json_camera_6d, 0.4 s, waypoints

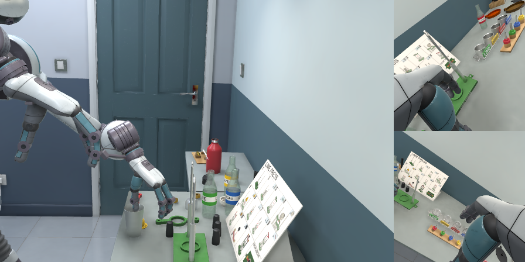R -281 49 798, -4 97 25, 100 3 7, 119, tips 21 -14 152, 30 130 154, 6 130 155. L -154 253 1281, -4 97 25, -89 -14 42, 80, tips 22 -7 153, 30 -108 155, 6 -108 154. Base. Camera 702, 4 -97 -25
{"right": {"position": [-0.281, 0.049, 0.798], "rotation": [-0.059, -0.251, 0.966, 0.997, 0.026, 0.068], "gripper": 0.119, "thumb": [0.021, -0.014, 0.152], "index": [0.030, 0.130, 0.154], "middle": [0.006, 0.130, 0.155]}, "left": {"position": [-0.154, 0.253, 1.281], "rotation": [-0.446, 0.206, -0.871, -0.894, -0.143, 0.425], "gripper": 0.080, "thumb": [0.022, -0.007, 0.153], "index": [0.030, -0.108, 0.155], "middle": [0.006, -0.108, 0.154]}, "base": [0.000, 0.000, 0.000]}

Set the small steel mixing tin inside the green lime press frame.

{"right": {"position": [-0.281, 0.049, 0.798], "rotation": [-0.059, -0.251, 0.966, 0.997, 0.026, 0.068], "gripper": 0.119, "thumb": [0.021, -0.014, 0.152], "index": [0.030, 0.130, 0.154], "middle": [0.006, 0.130, 0.155]}, "left": {"position": [-0.176, 0.224, 1.301], "rotation": [-0.333, 0.221, -0.917, -0.942, -0.116, 0.314], "gripper": 0.081, "thumb": [0.022, -0.007, 0.153], "index": [0.030, -0.109, 0.154], "middle": [0.006, -0.108, 0.154]}, "base": [0.000, 0.000, 0.000]}
